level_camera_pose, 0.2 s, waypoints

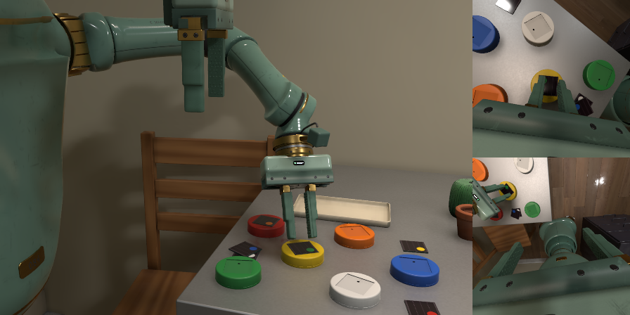R -35 70 541, 0 100 0, -15 0 -99, 110. L 105 308 675, 6 87 -50, -99 0 -13, 23. Camera 357, 0 27 96, 100 0 0
R491518385500600500485500401110 L526577419506587450401500487023

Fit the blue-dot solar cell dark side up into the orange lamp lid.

L524575420499587450400500503049
